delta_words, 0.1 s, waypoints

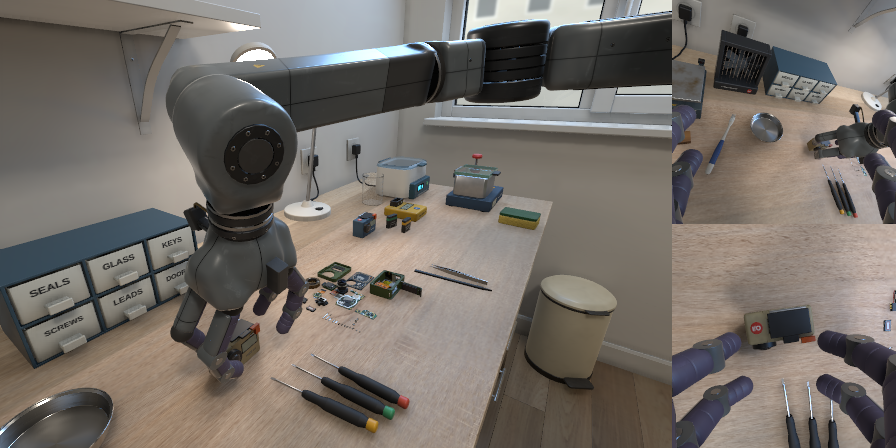R -113 289 352, -12 96 26, 60 -14 79, 67, tips 22 -47 176, 22 39 175, -22 40 175, -22 -40 175. L -197 34 33, -43 48 77, 67 -40 62, 151, tips 22 88 176, 22 -88 176, -22 -88 176, -22 88 176. Camera 356, 0 37 93, 100 1 0

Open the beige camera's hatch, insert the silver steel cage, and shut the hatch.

R down 4 tipaway 0 open 1t500498500i500510501m500508501r500491501 L right 0
